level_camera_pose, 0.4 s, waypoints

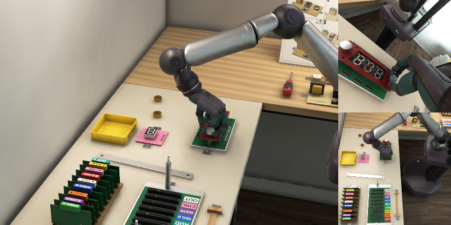R 135 838 1394, -1 100 -2, 98 0 -22, 16, tips 15 31 125, 24 62 125, 6 62 125, -10 42 56, -22 41 51. Base. Camera 898, 1 49 87, 100 -2 0
R534710599499600498598500478016t500500500i500500500m500500500r500500500l500500500 B500500500

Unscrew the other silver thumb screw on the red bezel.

R534710598500600501599500515001t502519493i498493498m500492496r499499501l501499501
